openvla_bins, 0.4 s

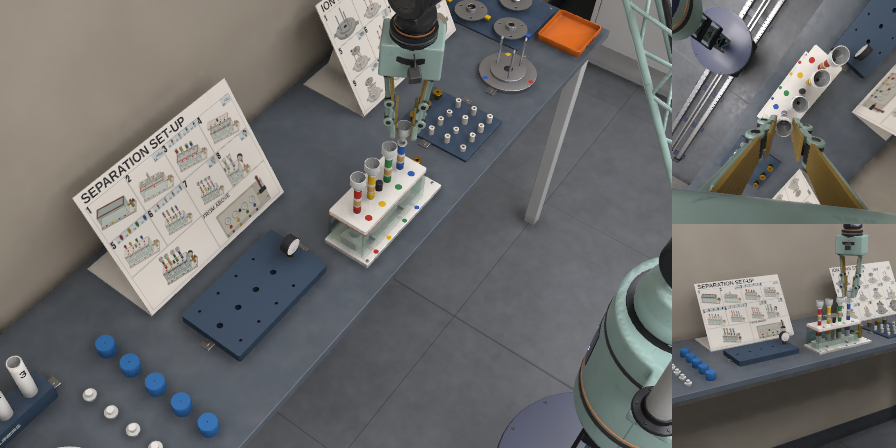R 141 -202 1772, -1 62 78, -99 -11 7, 29. Camera 1492, 1 -62 -78

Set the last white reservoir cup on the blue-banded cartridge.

128 137 138 128 129 127 40
